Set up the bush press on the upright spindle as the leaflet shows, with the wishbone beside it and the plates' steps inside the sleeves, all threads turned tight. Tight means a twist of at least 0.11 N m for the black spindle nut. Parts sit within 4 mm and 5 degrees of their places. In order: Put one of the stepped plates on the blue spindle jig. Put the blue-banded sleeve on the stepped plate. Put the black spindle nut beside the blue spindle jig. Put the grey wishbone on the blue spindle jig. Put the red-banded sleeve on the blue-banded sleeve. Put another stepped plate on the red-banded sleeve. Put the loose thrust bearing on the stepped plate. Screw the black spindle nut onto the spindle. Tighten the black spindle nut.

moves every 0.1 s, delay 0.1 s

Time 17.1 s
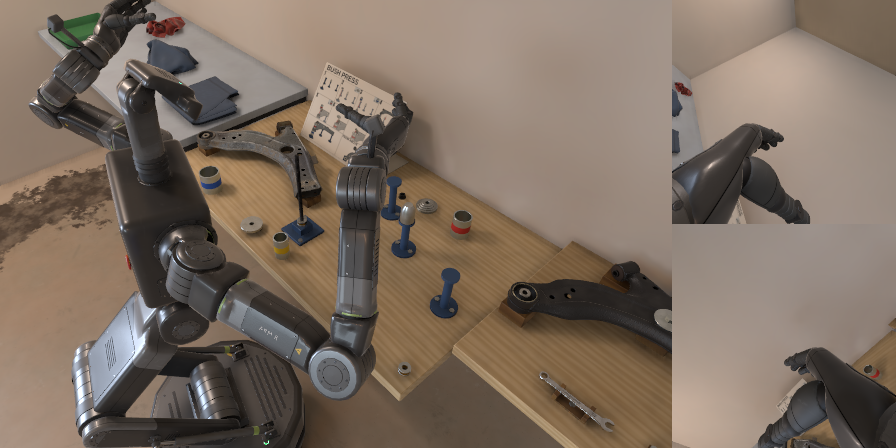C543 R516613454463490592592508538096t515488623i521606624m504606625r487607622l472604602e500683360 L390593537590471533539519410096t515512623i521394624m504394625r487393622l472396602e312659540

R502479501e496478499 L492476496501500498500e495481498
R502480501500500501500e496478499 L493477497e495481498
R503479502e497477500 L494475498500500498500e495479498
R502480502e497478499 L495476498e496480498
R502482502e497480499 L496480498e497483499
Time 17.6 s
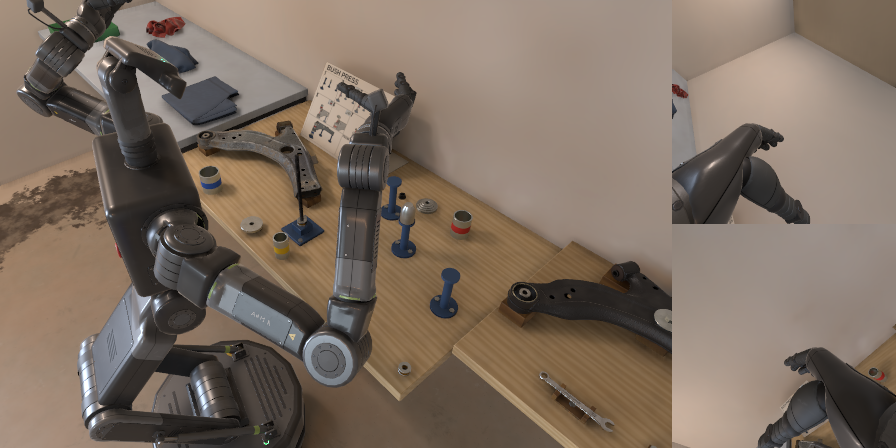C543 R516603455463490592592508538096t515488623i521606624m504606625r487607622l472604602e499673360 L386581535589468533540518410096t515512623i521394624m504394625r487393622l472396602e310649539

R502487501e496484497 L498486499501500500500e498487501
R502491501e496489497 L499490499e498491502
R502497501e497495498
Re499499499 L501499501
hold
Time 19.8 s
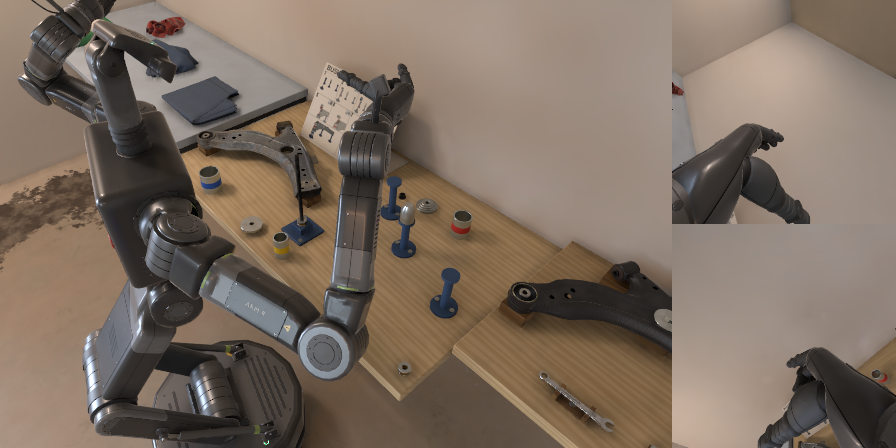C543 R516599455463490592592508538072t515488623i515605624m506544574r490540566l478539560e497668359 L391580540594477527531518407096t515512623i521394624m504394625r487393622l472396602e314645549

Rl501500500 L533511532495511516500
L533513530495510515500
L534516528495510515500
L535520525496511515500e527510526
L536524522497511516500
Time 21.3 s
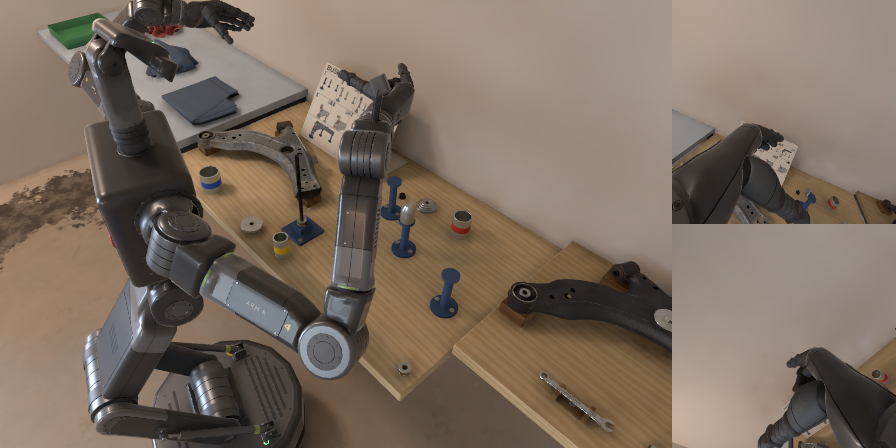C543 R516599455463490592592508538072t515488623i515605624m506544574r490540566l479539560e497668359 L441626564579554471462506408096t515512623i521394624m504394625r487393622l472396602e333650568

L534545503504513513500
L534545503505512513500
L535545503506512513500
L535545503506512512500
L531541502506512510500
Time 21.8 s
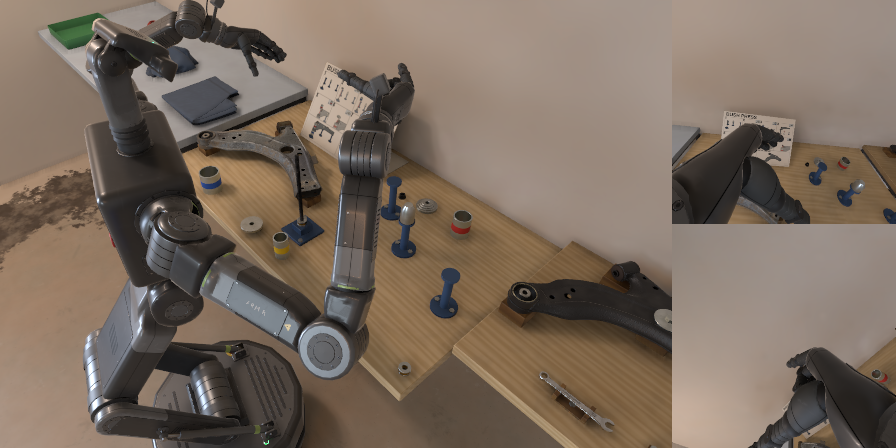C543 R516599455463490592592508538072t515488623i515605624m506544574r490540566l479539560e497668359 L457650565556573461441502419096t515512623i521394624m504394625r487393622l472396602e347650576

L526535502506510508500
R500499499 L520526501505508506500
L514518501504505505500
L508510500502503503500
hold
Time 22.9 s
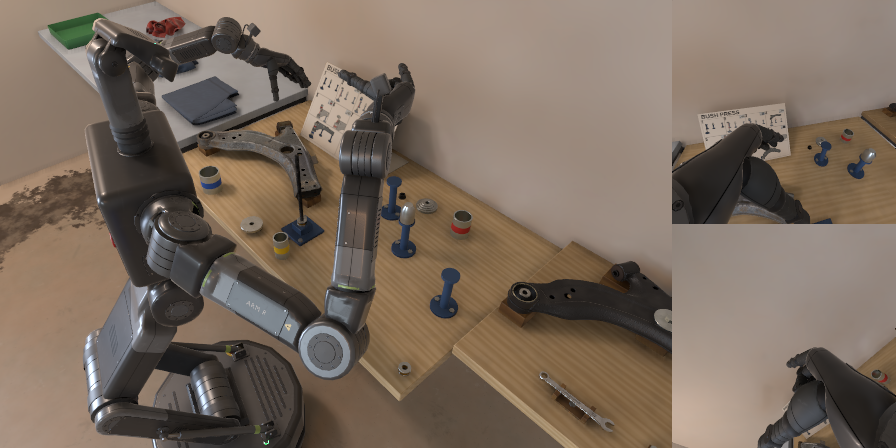C543 R517599455463490592592508538072t515488623i515605624m506544574r490540566l479539560e497668359 L468665566540582460430500429096t515512623i521394624m504394625r487393622l472396602e357653580

L500498499
hold
hold
hold
B502499505
B508495516
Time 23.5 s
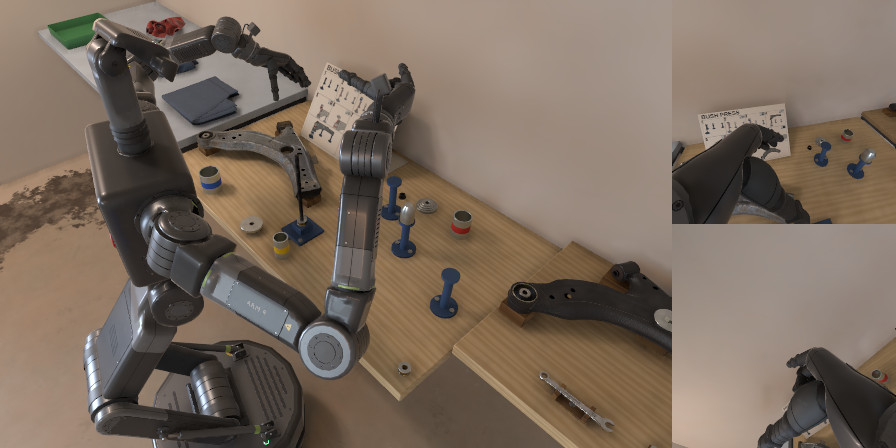C543 R517599455462490592592508538072t515488623i515605624m506544574r490540566l479539560e498668359 L467665566541582460430500429096t515512623i521394624m504394625r487393622l472396602e357653580

B516491530
B524488544
B530485556
B534483564
B537482570
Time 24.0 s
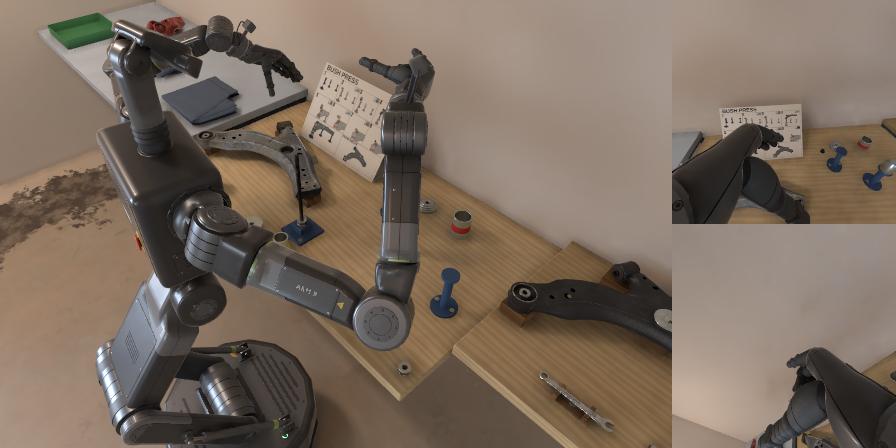C543 R529600475447490584584508554072t515488623i515605624m506544574r490540566l479539560e527668377 L461665575547582467443500418096t515512623i521394624m504394625r487393622l472396602e350653570

B538481573
B539481574
B537482570
B533484562
B528486553
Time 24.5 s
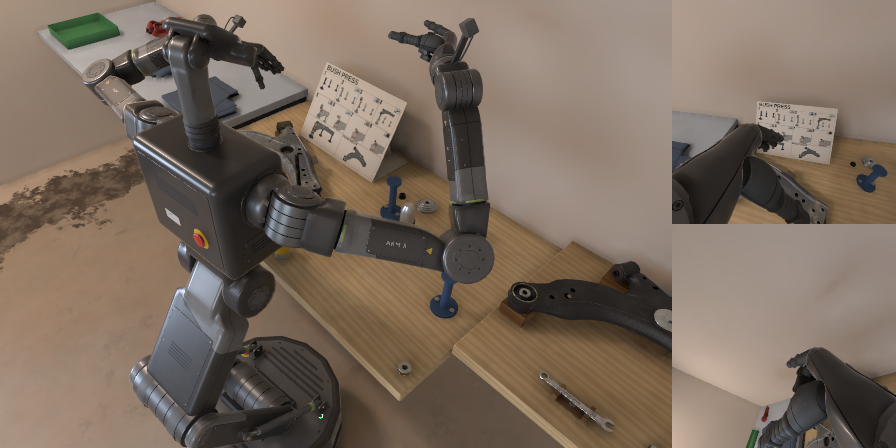C543 R540600506428490569569508572072t515488623i515605624m506544574r490540566l479539560e558668406 L450665587553582480465500406096t515512623i521394624m504394625r487393622l472396602e343653557

B522489542
B515492529
B507496514
hold
hold
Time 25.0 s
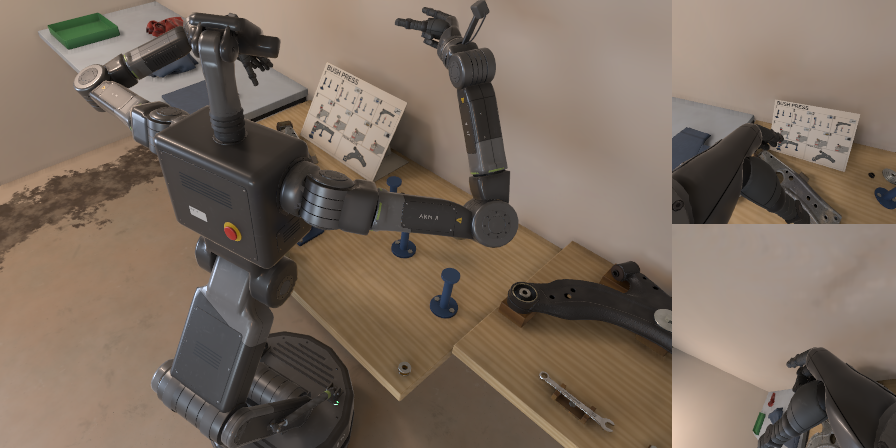C543 R542600521421490560560508580072t515488623i515606624m506544574r490540566l479539560e574668428 L444665591555582486476500403096t515512623i521394624m504394625r487393622l472396602e341653547

hold
hold
hold
hold
hold
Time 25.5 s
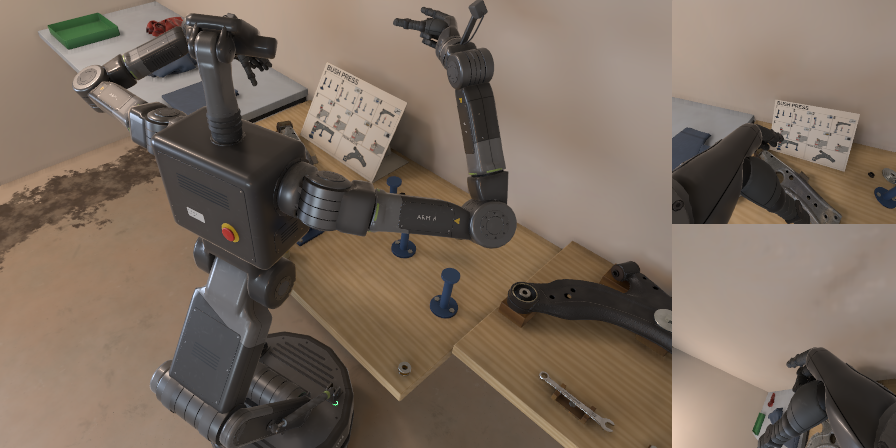C543 R542600521421490561560508580072t515488623i515606624m506544574r490540566l479539560e574668428 L444665591555582486476500403096t515512623i521394624m504394625r487393622l472396602e341653548

hold
R500509503498504498500t500501500i500499500
R500520507496508497500t500506502i500494502
R501533512493512495500t500512501i500489501
R501542516491513494500t500514500i500485498
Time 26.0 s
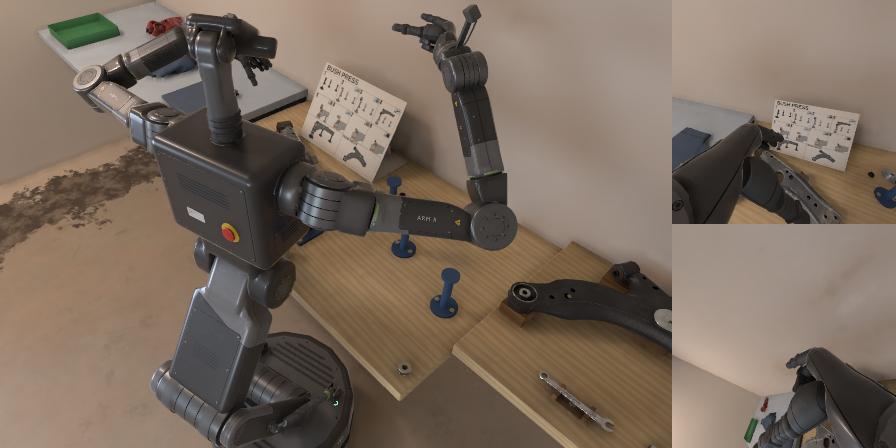C543 R542607524427496568567510573063t515494625i516599626m506544574r490540566l479539560e574668425 L443665591555582486476500403096t515512623i521394624m504394625r487393622l472396602e341653548

R502548519490514492500t500511498i500488496
R502550520490513492500t500509493i500490489
R502551521490511491500t500511486i500490484
R502552521490509492500t501511490i500496497
R502552521491507491500t500510498i500492499m500500498r500500498l500500498
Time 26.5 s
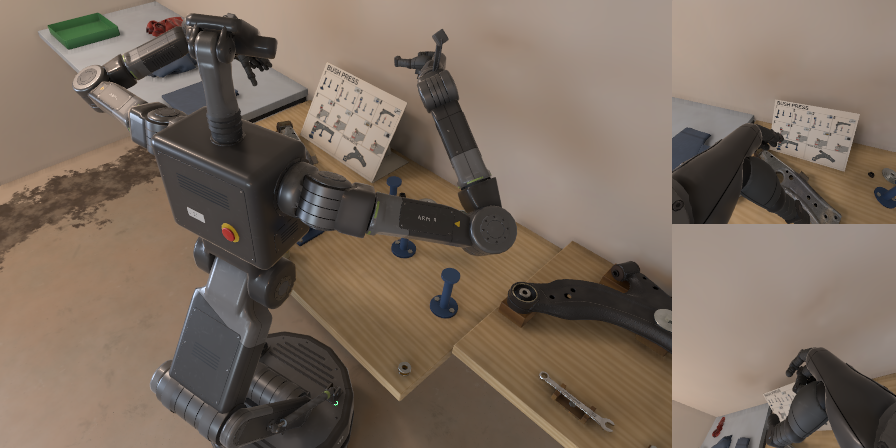C543 R544633535443517580582510556033t516513613i516580612m506544574r490540566l479539560e573671425 L443665591555582486476500403096t515512623i521394624m504394625r487393622l472396602e341653548

R503553521491506491500t500501495i500499496m500499500r500500501l500499500
R505552519491505491500t500503497i501496497m500500499r500500499l500500499
R507553518491504492500t500510494i501492497m500500497r500500498l500501498
R509554517492502492500t500498498i500502499m500500501r500500501l500500501
R510553515492500492500t500501500i500497497m500499500r500501500l501500500
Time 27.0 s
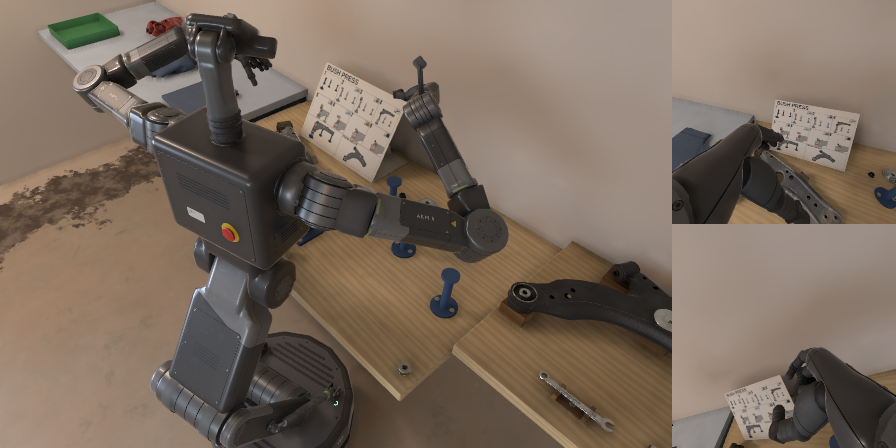C543 R546657543452535580587506549021t516522609i516572610m506544572r490540564l478540558e572678428 L443665591555582486476500403096t515512623i521394624m504394625r487393622l472396602e341653548

R511553513492499492500t500495498i500504498m500500502r500500502l500500501
R513554512492499492500t500496499i500504499l500500501
R515555510492498493500l500500501
R517554509492497493500
R518553507492497493500
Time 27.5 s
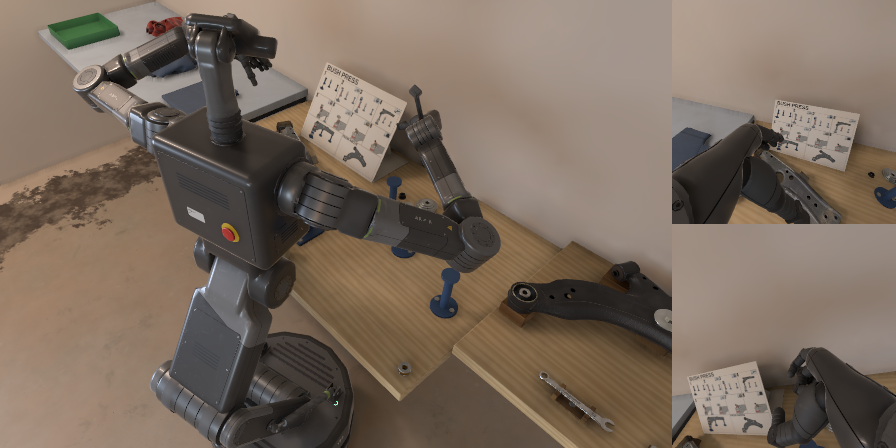C543 R553688550456553572586501551031t516515607i516578608m506544574r490540566l479539560e569685428 L443665591555582486476500403096t515512623i521394624m504394625r487393622l472396602e341653548

R519553506492496493500
R520554504492495493500
R522553503493495494500
R522552502493495494500
R523551501493494494500
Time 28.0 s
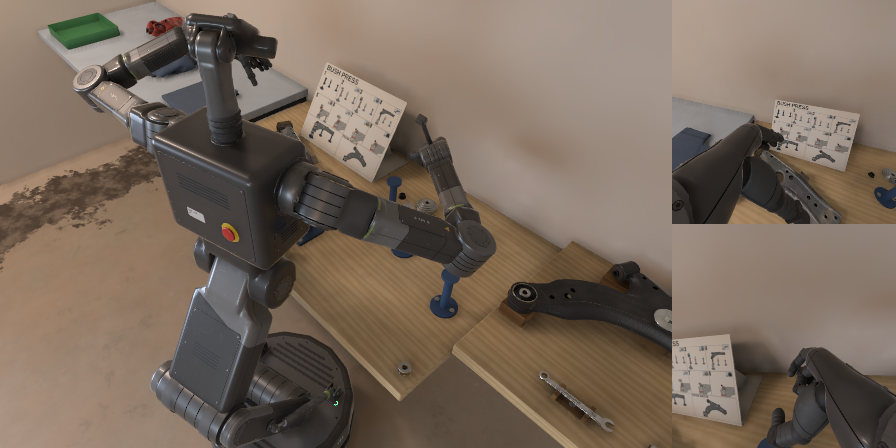C543 R563715552457567560581499558031t516515607i516579608m506544574r490540566l479539560e568688429 L443665591555582486476500403096t515512623i521394624m504394625r487393622l472396602e341653548

R523552501493494494500
R524552501494494494500
R523552501494494495500
R523550500494494495500
R520544501495495496500
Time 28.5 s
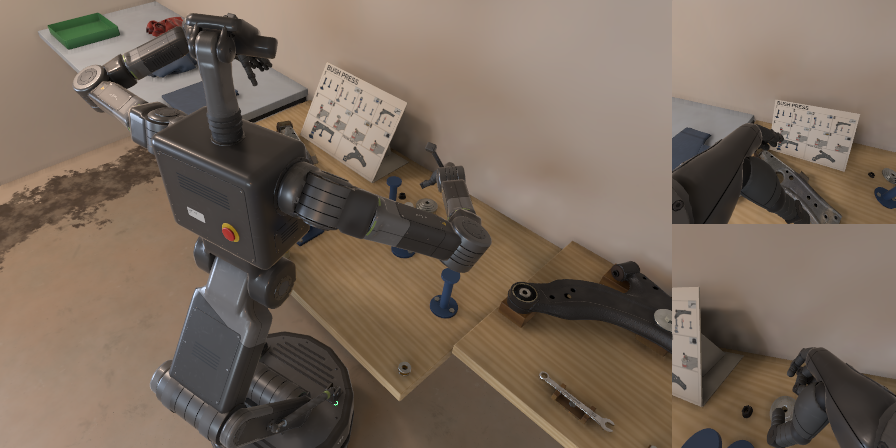C543 R574742552457577547574500567031t516515607i516579608m506544574r490540566l479539560e567690436 L443665591555582486476500403096t515512623i521394624m504394625r487393622l472396602e341653548

R517538500496496496500
R513529500497497497500
R509519500498498497500
R505509500
hold
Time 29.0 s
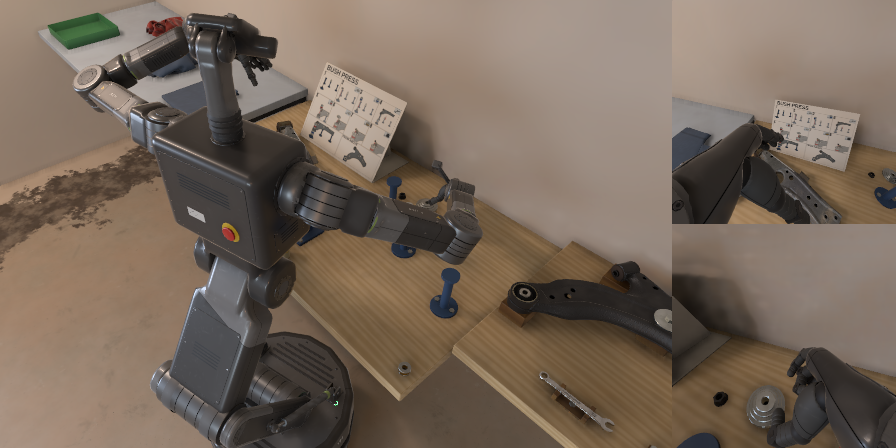C543 R580755552458581541570500571031t516515607i516579608m506544574r490540566l479539560e564692442 L443665591555582486476500403096t515512623i521394624m504394625r487393622l472396602e341653548

hold
R500499499500500500500
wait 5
R500498499
hold
hold
hold
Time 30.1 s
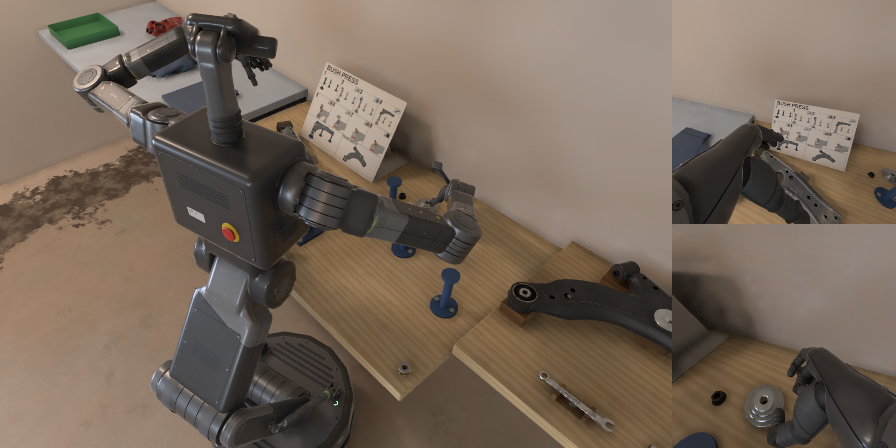C543 R580755552458581541570500571031t516515607i516579608m506544574r490540566l479539560e564692442 L443665591555582486476500403096t515512623i521394624m504394625r487393622l472396602e341653548

R497505502
R493512505
R490518508
R489519509
R489520509
R489519509
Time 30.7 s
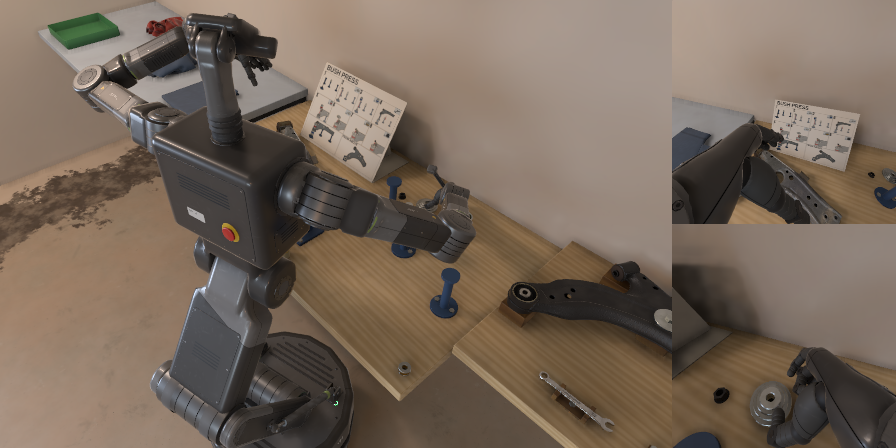C543 R577761555458581541570500571031t516515607i516579608m506544574r490540566l479539560e562696446 L443665591555582486476500403096t515512623i521394624m504394625r487393622l472396602e341653548

R492515507
R494511505
hold
R498502500
Rt499500500
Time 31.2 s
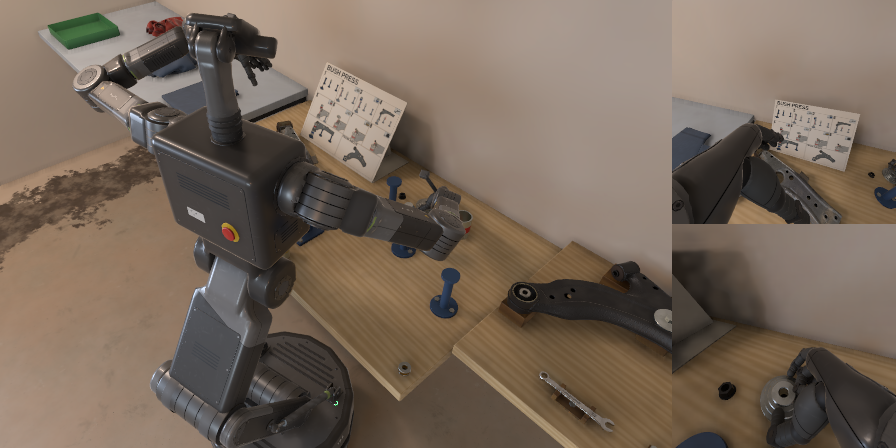C543 R573768559458581542570500571031t517516607i516579608m506544574r490540566l479539560e558699451 L443665591556582486476500403096t515512623i521394624m504394625r487393622l472396602e341653548

hold
R500502499
hold
Rt498499500
hold
Rt499505499i500495499
Ri500495500
Rt499501500i500499500
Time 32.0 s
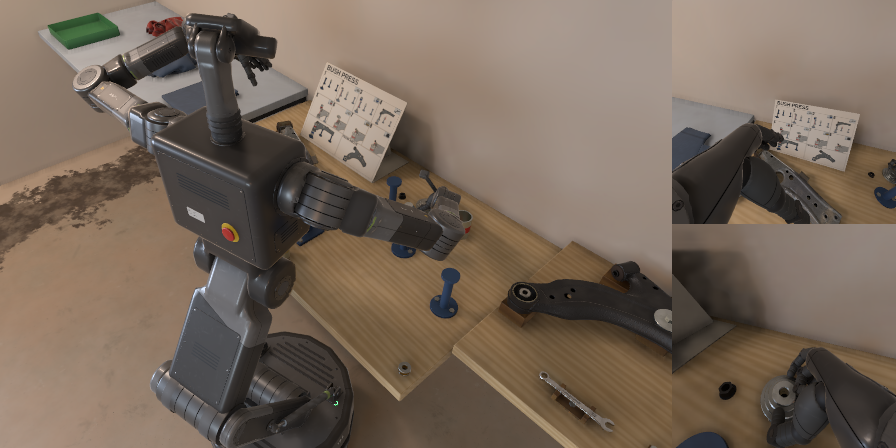C543 R573768559458581541570500571030t516516607i516578608m506544574r490540566l479539560e558699451 L443665591556582486476500403096t515512623i521394624m504394625r487393622l472396602e341653548

Rt500506499i501493498m500500499r500500499l500500499
Rt500513497i502486495m500500497r500500497l501500497
R500502499t501519495i503482493
Ri502485495m500500497r500500497l501501497
Rt501519495i503483494m500500497r500500497l501500497
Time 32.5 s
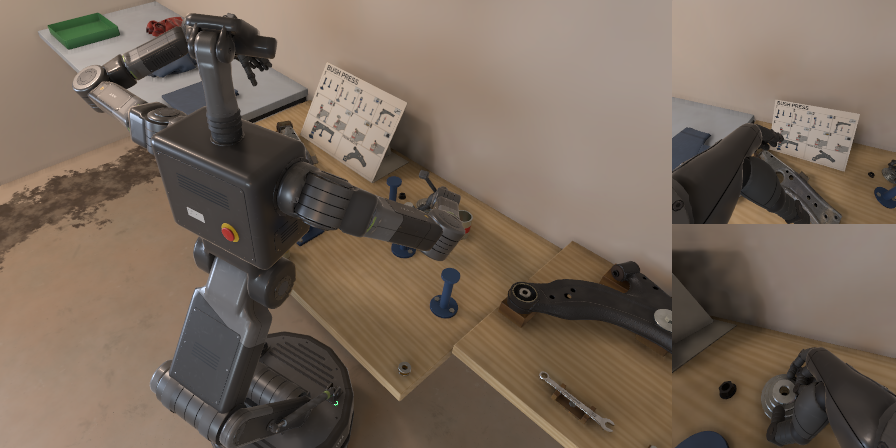C543 R573768559458581541570500571027t517518607i516575607m506544571r490540563l479539557e558699451 L443665591556582486476500403096t515512623i521394624m504394625r487393622l472396602e341653548

Rm500500497l500500498
Rt500518494m500500497r500500497l500500498
Rm500500497l500500498
R500500500m500500497r500501497l500501498
R500491500
R500480500m500500497r500501498l500501498
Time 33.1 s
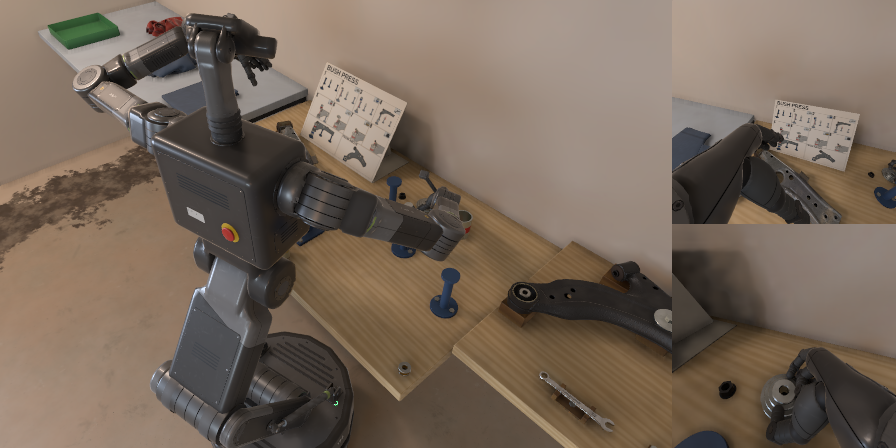C543 R573768558458581541570500571026t518518608i517575608m506544566r490541558l479540553e558699451 L443665591556582486476500403096t515512623i521394624m504394625r487393622l472396602e341653548

R498463500501498500500
R494451499500496500500
R488446497500495500500i503482492m500501499r499501499l500501499
R483443498500494500500
R480443497500493500500
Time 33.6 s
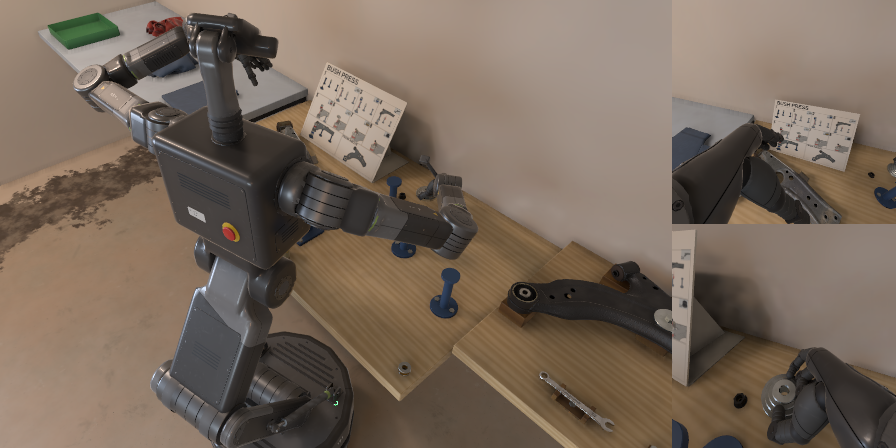C543 R570749558457581539567500574026t517519608i517576608m506544563r490542557l478541551e565690444 L444665591555582486476500403096t515512623i521394624m504394625r487393622l472396602e341653548

R477443498500493501500r500502499
R473445496500492501500
R468448494501491500500
R464453491501491500500
R460457489500491500500
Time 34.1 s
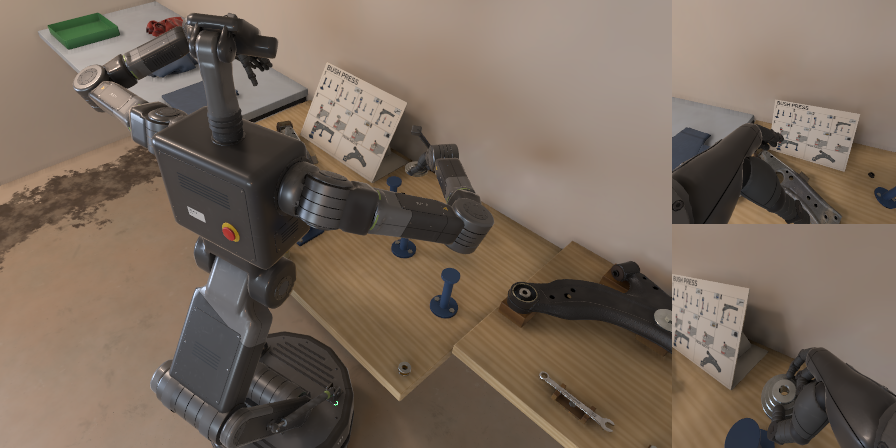C543 R557724556452581534557500582026t517519608i517576608m506545562r490543556l478542551e570681440 L444665592555582486476500403096t515512623i521394624m504394625r487393622l472396602e341653548

R456461488500490501500
R454465487500490501500
R452467486500489501500
R451469485500489500500
R450471484500488500500e502489507
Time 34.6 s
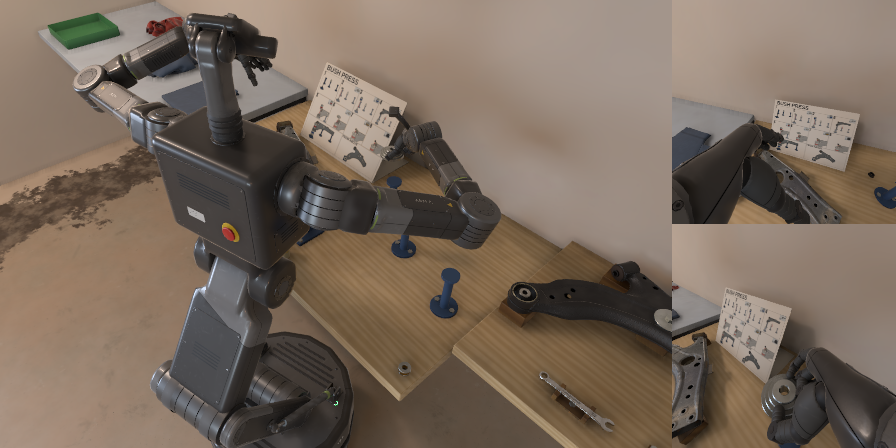C543 R535707550447581525543500590026t517519608i517576608m506545562r490543556l478542551e571676440 L443665591555582486476500403096t515512623i521394624m504394625r487393622l472396602e341653548

R449474484500488500500e501490510
R449475484500487501500e500492512
R449477483500487501500e498495515
R449478483500486500500e498495517
R448479483500486500500e496494522
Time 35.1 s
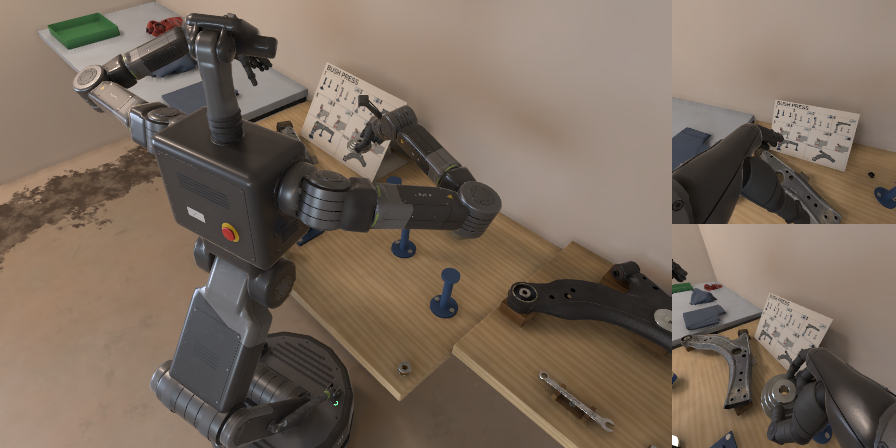C543 R509695543443581513523500597026t517519608i517576608m506545562r490543556l478542551e571673446 L443665591555582486476500403096t515512623i521394624m504394625r487393622l472396602e341653548

R448480483500486500500e495494525
R448482483500485500500e493495527
R448485483500485500500e490496530
R449489483500485501500e487499531
R455498485500486501500e488502527
